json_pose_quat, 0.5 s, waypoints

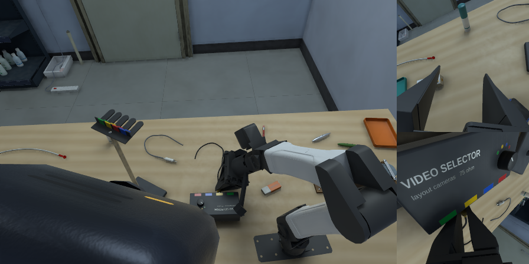R 240 -129 27, 26 58 -77, 4 80 61, 11. L 282 327 118, 82 -21 -53, -47 -78 -42, 75. Camera -151 -69 759, 65 -2 -76, -11 -99 -6
{"right": {"position": [0.240, -0.129, 0.027], "rotation": [0.120, 0.060, 0.940, 0.314], "gripper": 0.011}, "left": {"position": [0.282, 0.327, 0.118], "rotation": [0.063, -0.811, 0.329, -0.480], "gripper": 0.075}}

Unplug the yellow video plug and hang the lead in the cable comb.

{"right": {"position": [0.337, -0.144, 0.068], "rotation": [0.328, 0.069, 0.880, 0.336], "gripper": 0.001}}
